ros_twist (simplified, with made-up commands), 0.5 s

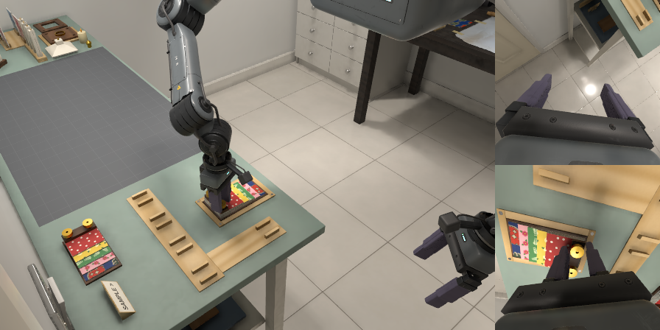R 327 -152 49, 0 0 -100, 91 41 0, 33. L 199 347 173, 36 -32 -88, -69 -73 -1, 94. Base. Camera 730 524 830, -45 -62 -64, -80 60 -2

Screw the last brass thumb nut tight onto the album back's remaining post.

right_twist: {linear: {x: -0.001, y: -0.001, z: 0.000}, angular: {x: 0.00, y: 0.00, z: -0.03}}
right_gripper: {position: 0.013}
left_twist: {linear: {x: 0.000, y: 0.000, z: 0.000}, angular: {x: 0.00, y: 0.00, z: 0.00}}
left_gripper: {position: 0.094}
cmd_vel: {linear: {x: 0.000, y: 0.000}, angular: {z: 0.000}}
